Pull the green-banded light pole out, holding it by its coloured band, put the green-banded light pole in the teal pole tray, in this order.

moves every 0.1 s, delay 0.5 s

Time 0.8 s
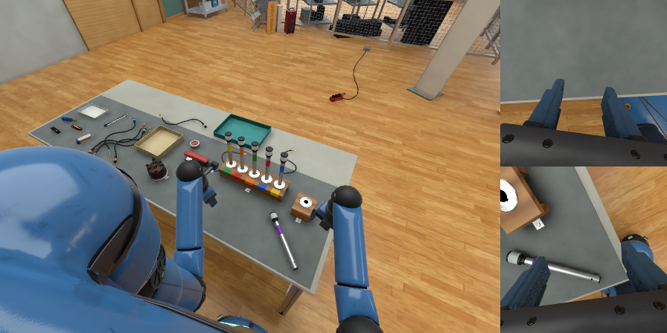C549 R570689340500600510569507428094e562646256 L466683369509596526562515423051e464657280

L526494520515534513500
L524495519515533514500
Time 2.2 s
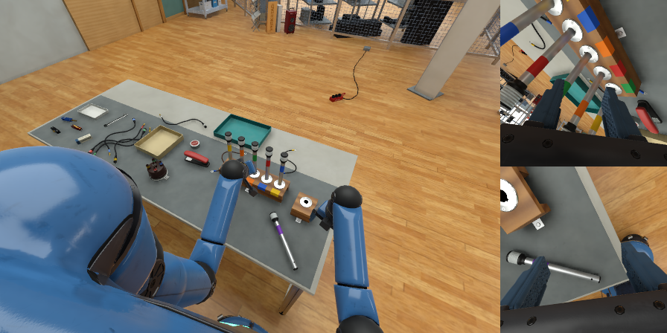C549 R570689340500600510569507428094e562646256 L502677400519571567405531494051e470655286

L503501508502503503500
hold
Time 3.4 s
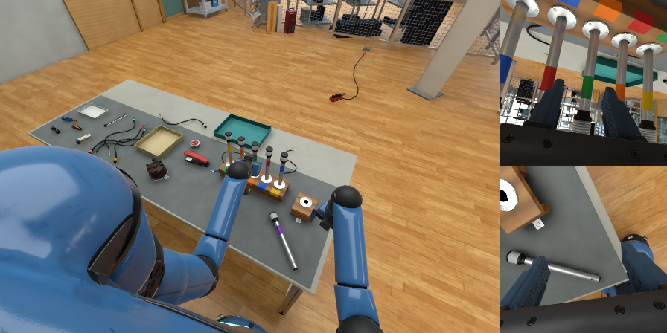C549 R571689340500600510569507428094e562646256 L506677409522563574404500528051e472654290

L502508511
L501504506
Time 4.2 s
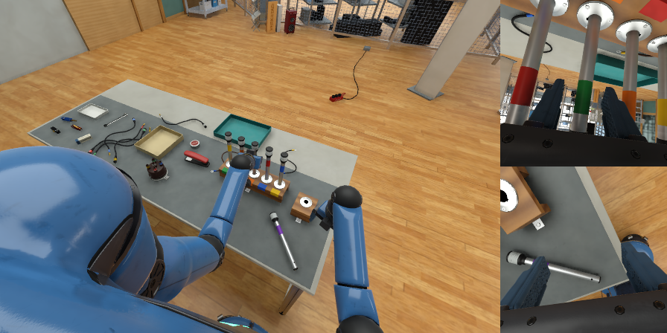C549 R570689340500600510569507428094e562646256 L508683423522563575404500528051e474650302

L500499499500500500460
hold
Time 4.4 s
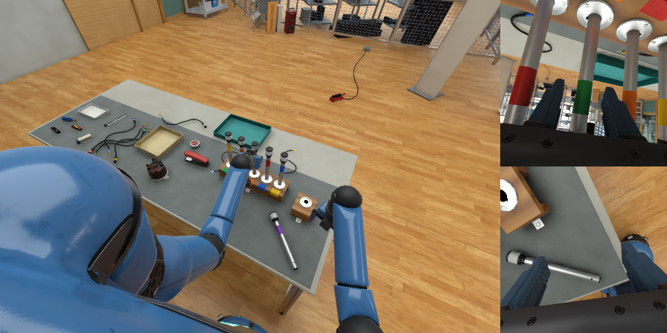C549 R571689340500600510569507428094e562646256 L508683424522562575404500528051e474650302

L500500500500500500463
hold
hold
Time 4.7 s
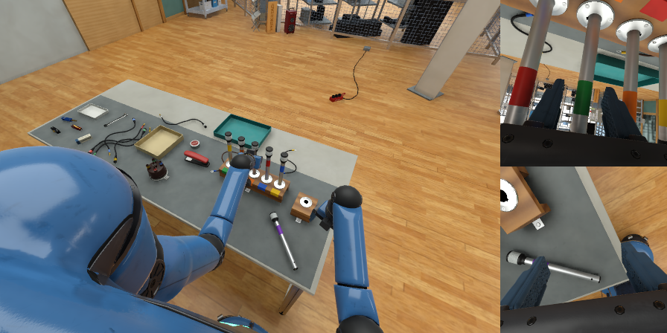C549 R570689340500600510569507428094e562646256 L508684424522563575404500529051e474650302

hold
R503496497501500498500 L500498500
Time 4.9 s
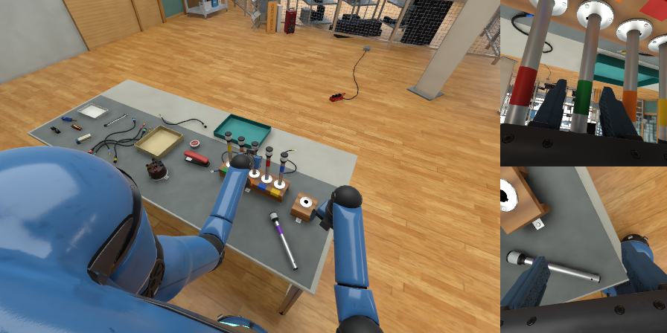C549 R571689340500600510569507428094e562646256 L508683424522563575404500528031e474650302

R510491491504500496500 L500495500
R518485484507500493500 L500491500500500501500
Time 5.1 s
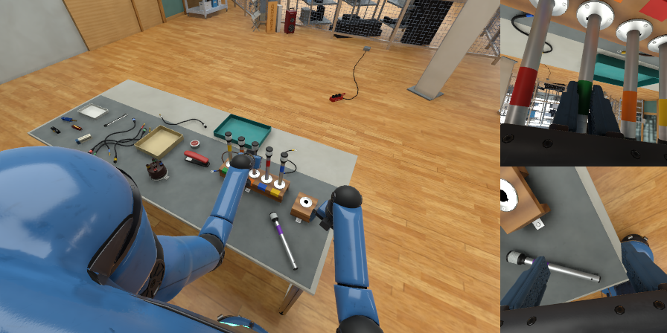C549 R571689340500600510569507428094e562646256 L508683424522563575404500528018e474650302

R526478478509501489500 L500485499
R530473473510501486500 L500478499501500500500
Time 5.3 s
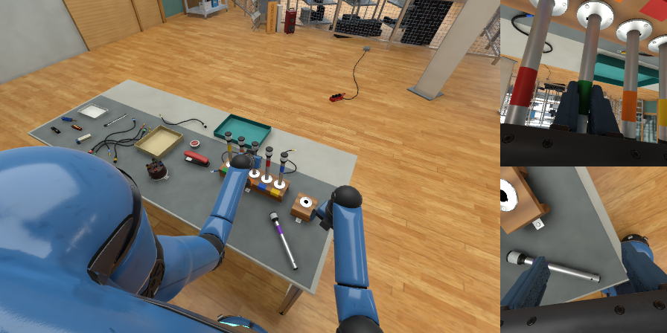C549 R570689340500600510569507428094e562646256 L508683424522563575404500528018e474650302

R531471471511501486500 L500472499
R531472472511501486500 L500474498
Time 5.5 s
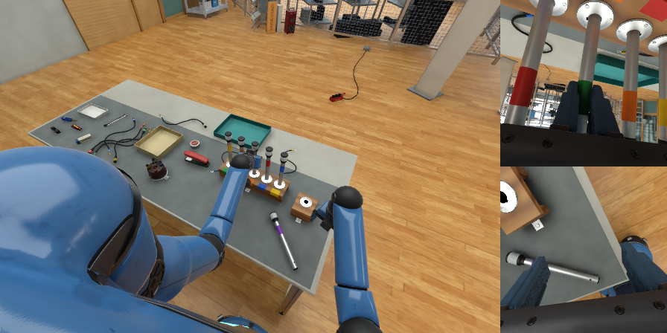C549 R572687338503599512570507429094e562648253 L508683423522563574404500529018e474650302

R531473474511501486500 L500473499
R531473475511501486500 L500471501
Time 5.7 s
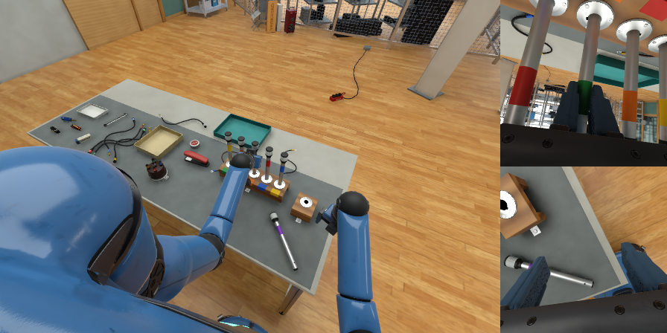C549 R578683333511598519570506429094e562650246 L508682423522564574404500529018e474650301

R532472475511501486500 L501471503
R531471474511501486500 L502468507
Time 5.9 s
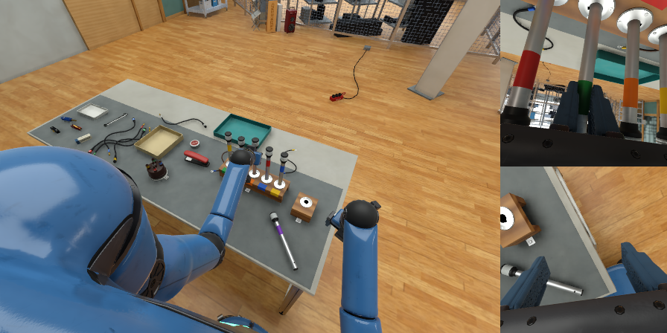C549 R585677328521594527570505429094e562653239 L508676424522563575404500529018e474650303

R531471473511501486500 L504464512
R531471472511501486500 L506464518
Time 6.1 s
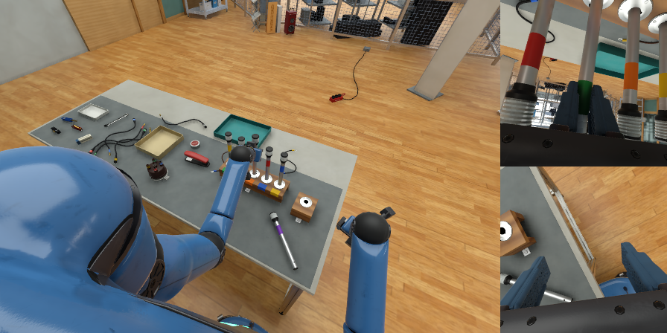C549 R592670323531588535570504429094e561655232 L508670424522563575404500529018e475649305

R531471473511502485500 L508468524
R527474477510502487500 L508475525
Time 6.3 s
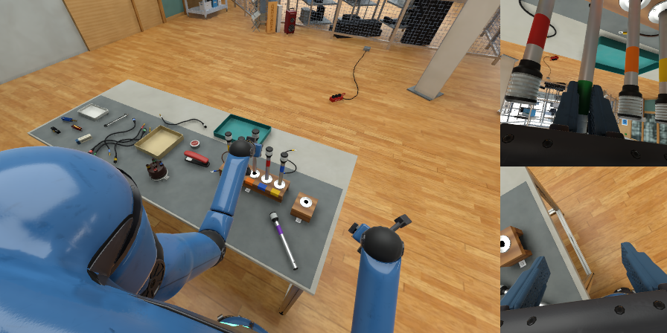C549 R599664317539582542570503429094e560657224 L508663424522563575404500529018e475648306

R520480482508501490500 L506483521
R512487489505500494500 L504490513
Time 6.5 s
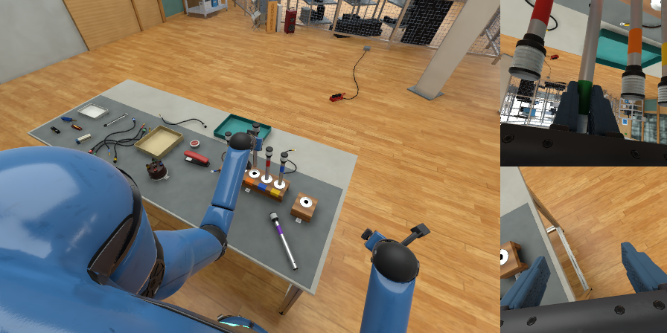C549 R606658311547573549570502428094e559657217 L509656427522563575404500529018e476646310

R505494495502500497500
L500499500
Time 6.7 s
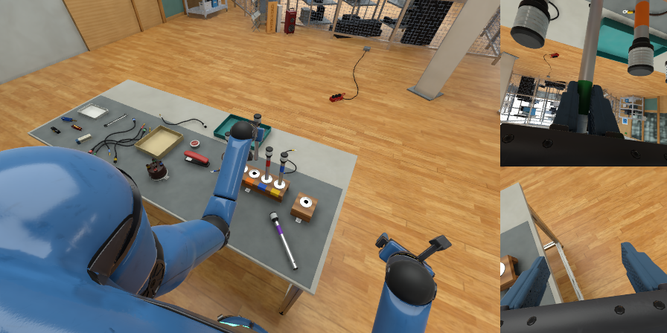C549 R612651305555563554569501428094e557657210 L510648432522563575404500529018e478642317

hold
hold
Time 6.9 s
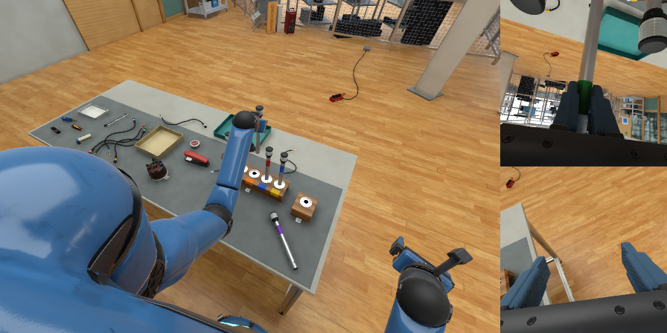C549 R617647301560555557569501427094e554657205 L512645437522563574404500529018e479638322

B500501499
B501506498
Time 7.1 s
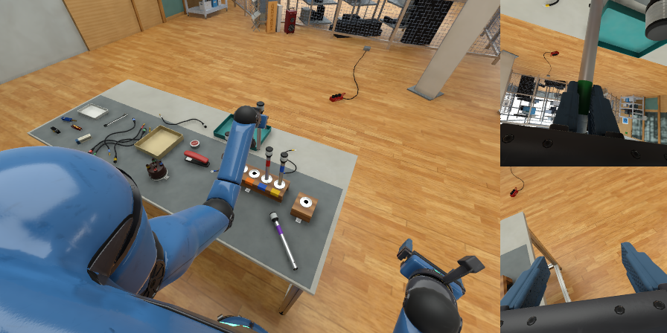C549 R619645300561553559569500428094e554657204 L512644438522563574404500529018e480637323

B502513496
B503520493
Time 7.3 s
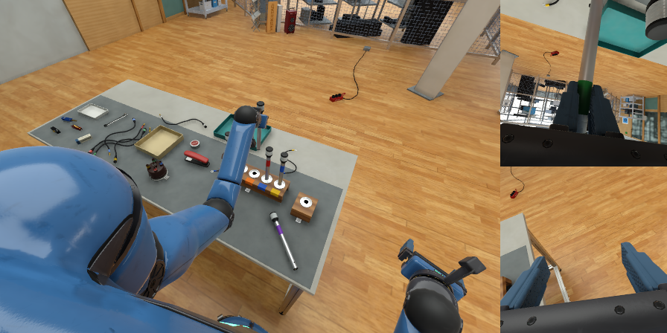C549 R619645300562553559569500427094e554657204 L512644438522563575404500529018e480637323

B504526490
B504532488
B505538487
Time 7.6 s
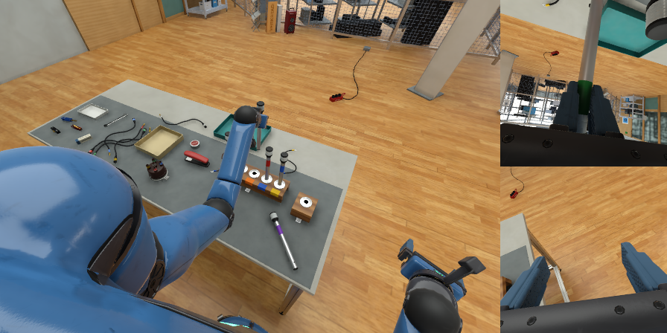C549 R618645300562553558569500427094e553657205 L512644438522563575404500529018e479637323

B506543485
B508548482
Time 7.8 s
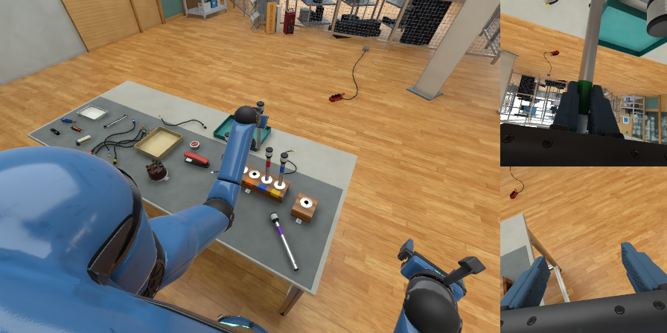C549 R618646300561553559569500427094e551657206 L512643438522563575404499529018e478637325

B508552480
B509556480
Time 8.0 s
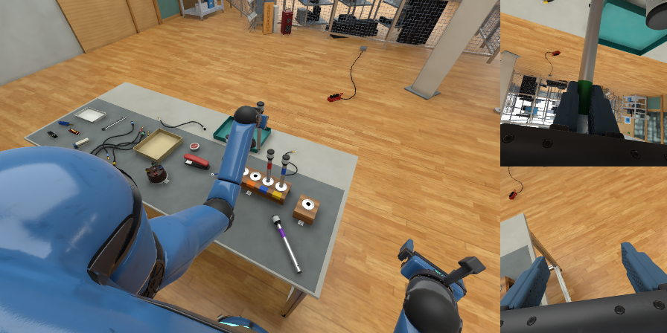C549 R618645300562553559569500427094e552657205 L512643438522563575404499529018e478637324

B509559479
B509561478
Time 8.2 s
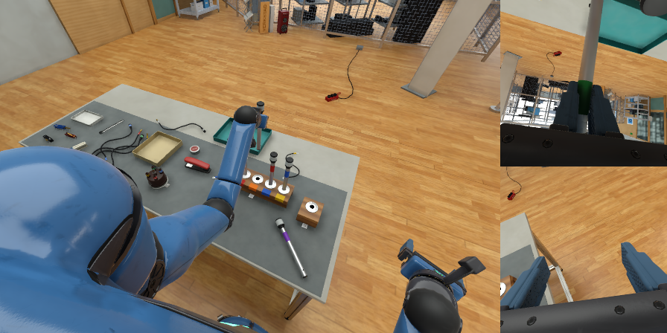C549 R618645300562553559569500427094e551657206 L512644438522563575404500529018e478637325

B509563477
B510564476
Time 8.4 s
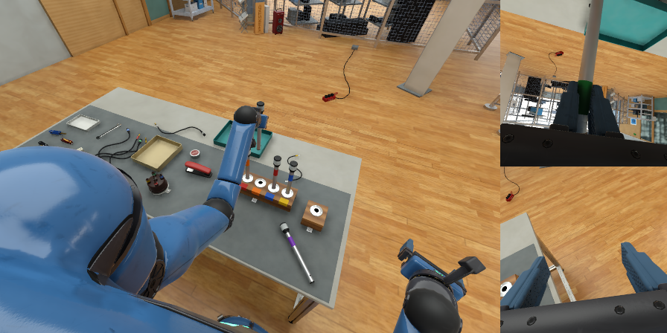C549 R618645300562553559569500427094e551657206 L512643438522563575404499529018e478637326

B510564476
B510564477
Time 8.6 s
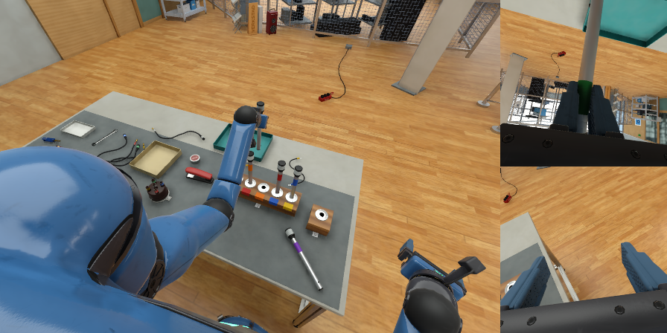C549 R618645300562553559569500427094e551657206 L512643438522563575404499529018e478637325

B510563477
B510562477
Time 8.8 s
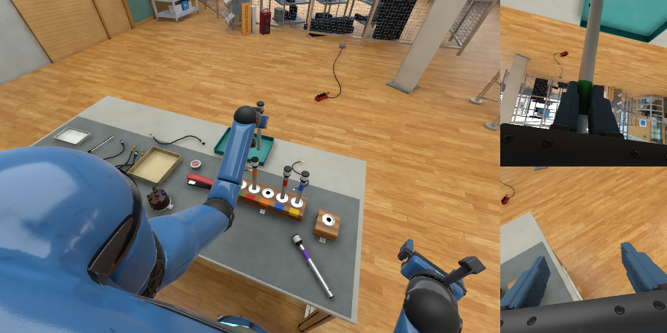C549 R619645300562553558569500427094e551657206 L512644438522563575404500529018e478637325

B509559479
B508555480
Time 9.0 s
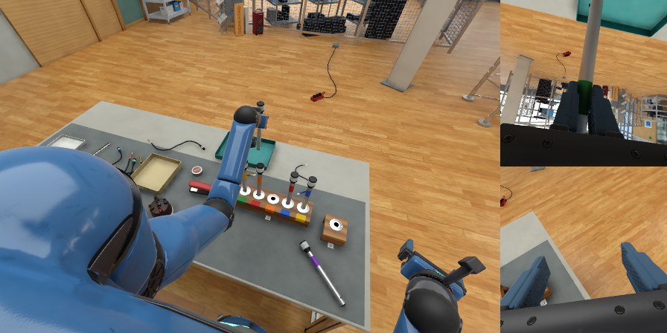C549 R619645300562553558569500427094e551657206 L512643438522563575404500529018e478637325

B508552481
B507548482
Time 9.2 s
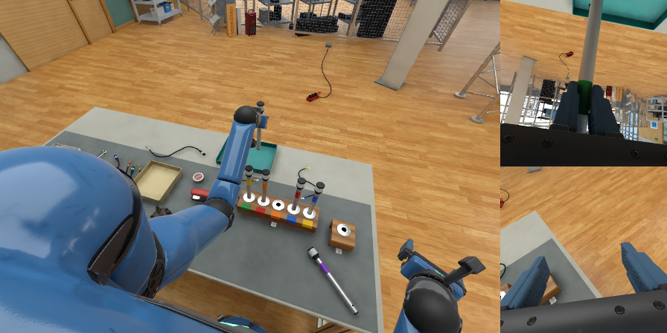C549 R619645300562553558569500427094e551657206 L512644438522563575404500529018e478637325

B506543484
B505537487
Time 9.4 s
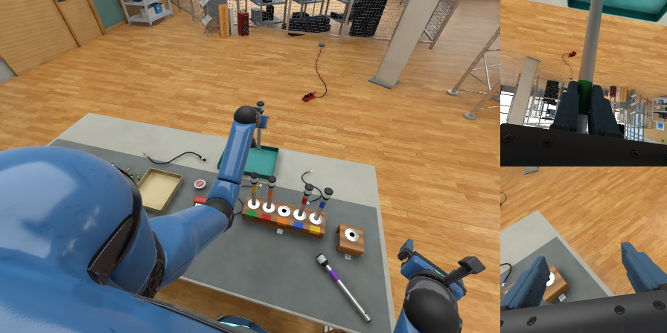C549 R619645300562553558569500427094e551657205 L512644438522563575404500529018e478637325

B505532489
B504525491
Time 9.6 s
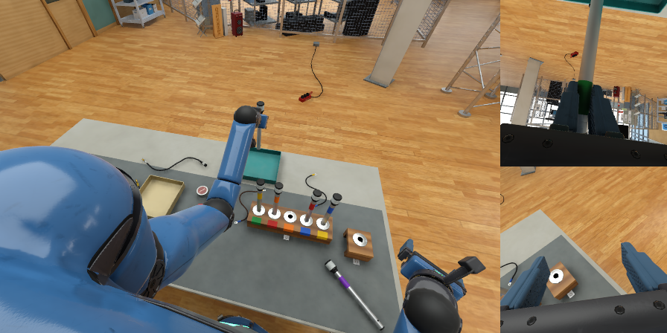C549 R619645300562553558569500427094e552657205 L512644438522563574404500529018e479637324

B503519493
B501513495
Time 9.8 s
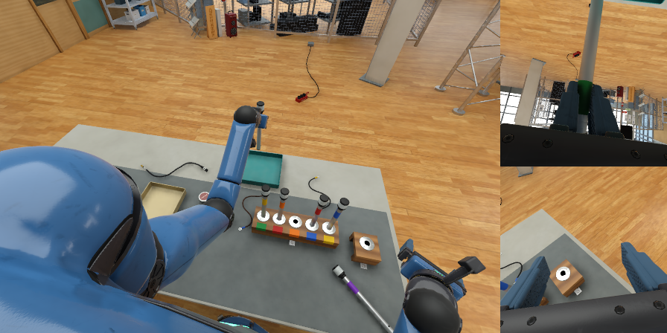C549 R619645300562553558569500427094e552657205 L512644438522563574404500529018e479637324

hold
hold
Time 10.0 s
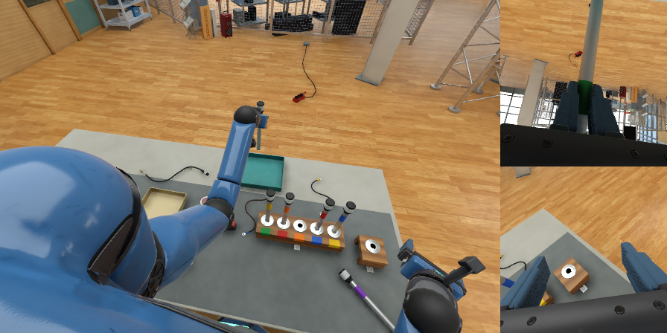C549 R619645300562553558569500427094e553657204 L512644438522563574404500529018e480637323

hold
hold
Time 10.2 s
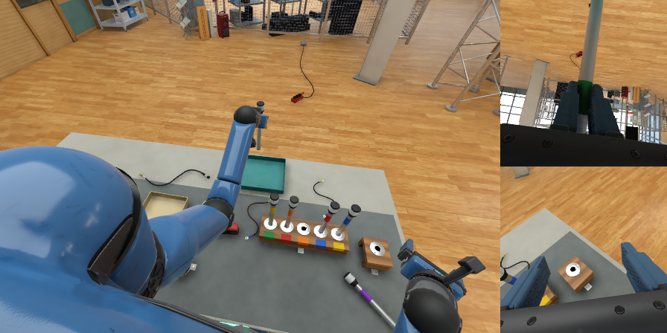C549 R619645299562553558569500427094e554657204 L512644438522563574404500529018e480637323

hold
hold
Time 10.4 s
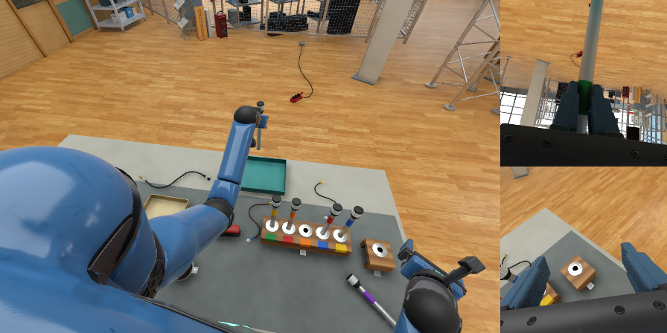C549 R619645299562553558569500427094e554657203 L512644438522563574404500529018e480637322

hold
hold
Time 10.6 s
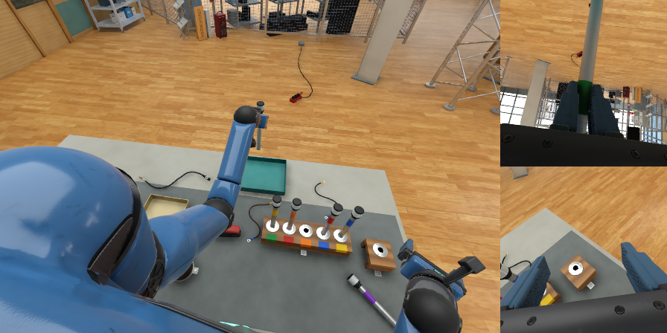C549 R619645300562553558569500427094e554657204 L512644438522563575404500529018e480637323

hold
hold
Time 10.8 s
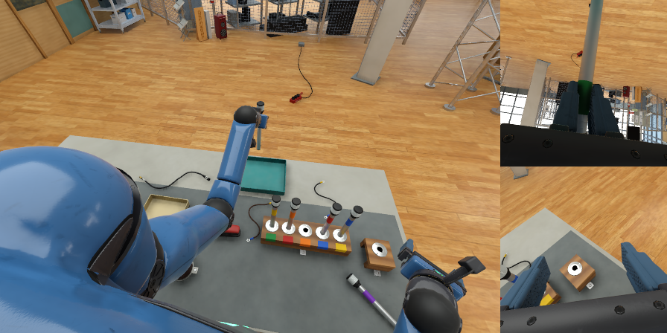C549 R618645300562553558569500427094e553657205 L512643438522563575404499529018e479637323

L499503498497496494500
L498507498493492487500
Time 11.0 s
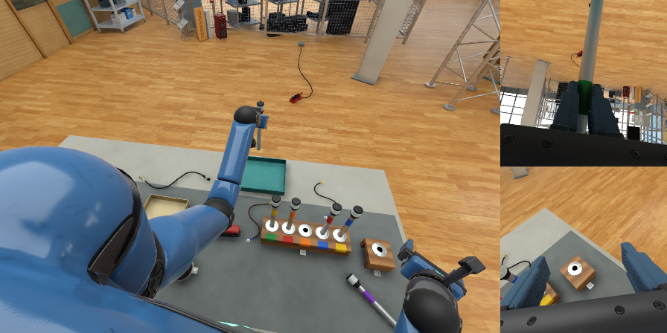C549 R619645300562553558569500427094e554657204 L512644438522563575404500529018e480637323

L497512497489488481500
L496514496486485476500
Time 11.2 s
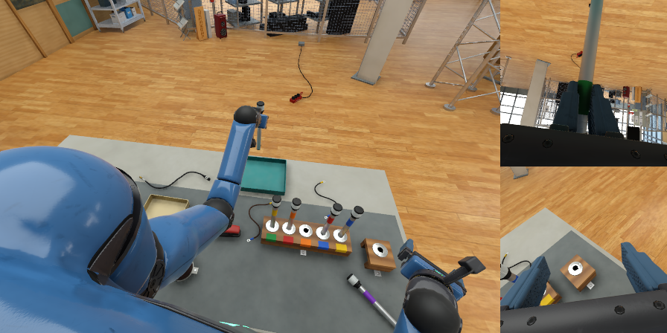C549 R619645300562553558569500427094e554657204 L512644438522563575404500529018e480637323

L496516495484483474500
L495516495483482475500
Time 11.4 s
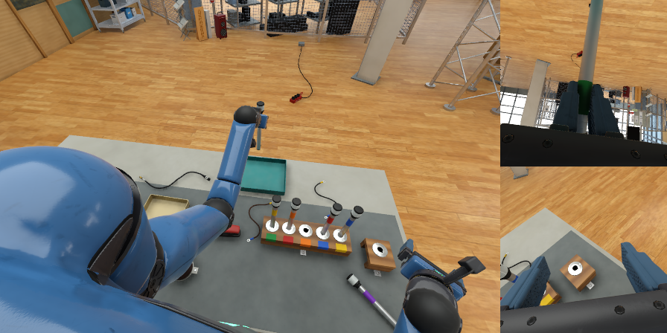C549 R618645300562553558569500427094e554657204 L512644438522563574404501528018e480637323

L496515495482481476500
L496515495481481477500
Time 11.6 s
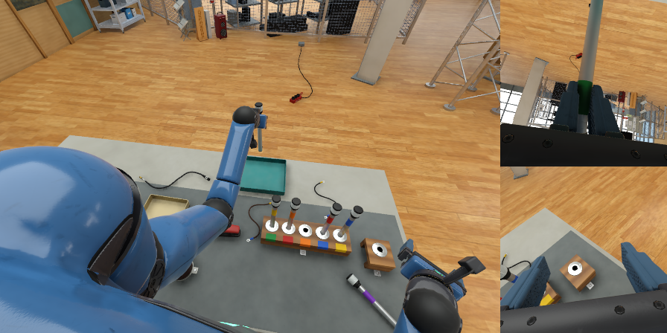C549 R618645300562553558569500427094e554657204 L512646437524565572403514520018e479637323

L496515495481481478500
L496516495480480478500
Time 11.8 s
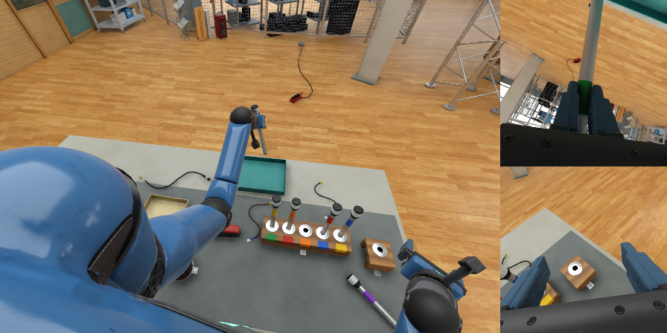C549 R619645300562553558569500427094e554657204 L511649436529568568406535505018e477637323

L495516494479479479500
L495515494479479480500
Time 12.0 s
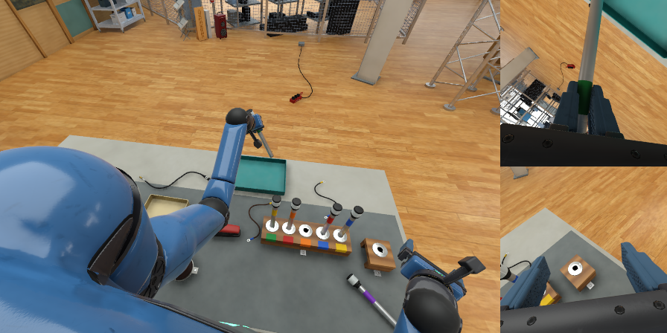C549 R619645300562553558569500427094e554657204 L510653435533570563415551487018e476637324

L496515494479479481500
L496515495478479482500
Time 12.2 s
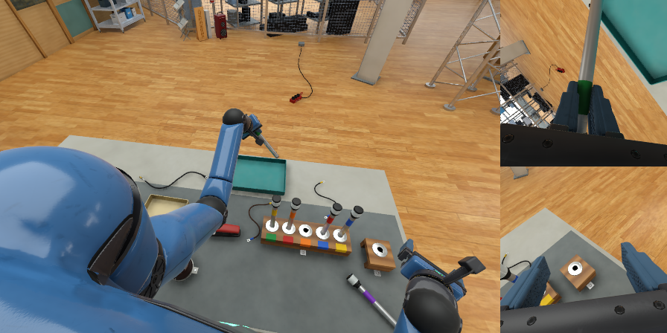C549 R618645300562553558569500427094e554657204 L509657434537573558429562467018e474636325

L496515495477479484500
L495515495477479485500
